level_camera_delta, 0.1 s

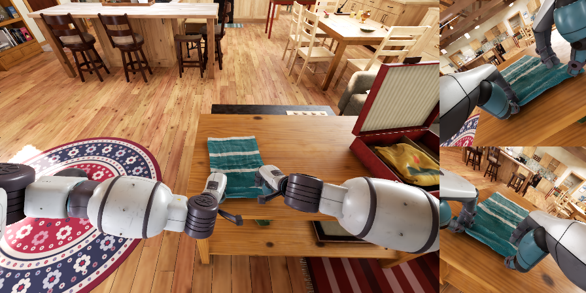R 158 619 383, -9 99 9, -8 -10 99, 39, tips 21 28 154, 29 87 155, 6 88 155. L 4 642 387, 9 95 29, -9 30 -95, 0, tips 22 -43 154, 30 -64 155, 5 -60 153. Base. Head 0 45. Camera 1448, 0 71 71, 100 0 0

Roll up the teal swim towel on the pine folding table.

R501502500498500500499t500500500i500500500m500500500 L500501500t504461483i498526488m501507496 B500500500
